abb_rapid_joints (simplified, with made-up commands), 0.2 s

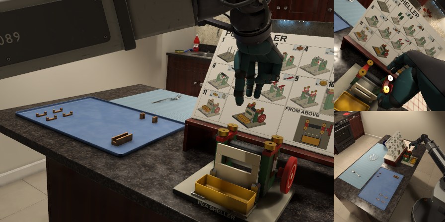R joints 28 106 75 24 -75 -40, 633 -210 243, 3 0 -100, 98 21 3, 60, tips 15 11 121, 24 86 123, 6 85 123, -9 32 79, -18 32 70. Torso joints 701. Base. Camera 88 -541 381, 67 69 -29, 73 -68 7
MoveAbsJ [27.8,105.9,74.8,24.4,-75.5,-39.7], v10, fine, tool0;
g_MoveTo 59.6;
Set_thumb [14.6,10.6,121.3];
Set_index [23.5,85.5,122.7];
Set_middle [6.0,85.0,122.6];
Set_ring [-8.7,31.7,78.5];
Set_little [-18.0,32.2,70.3];
Set_torso [701.5];
Set_base [0.0,0.0,0.0];

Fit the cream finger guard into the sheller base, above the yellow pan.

MoveAbsJ [27.8,106.6,77.2,24.4,-76.1,-39.4], v50, fine, tool0;
g_MoveTo 60.0;
Set_thumb [14.7,10.9,121.3];
Set_index [23.6,86.2,122.7];
Set_middle [5.9,84.5,122.6];
Set_ring [-8.4,31.2,77.7];
Set_little [-17.5,32.0,70.2];
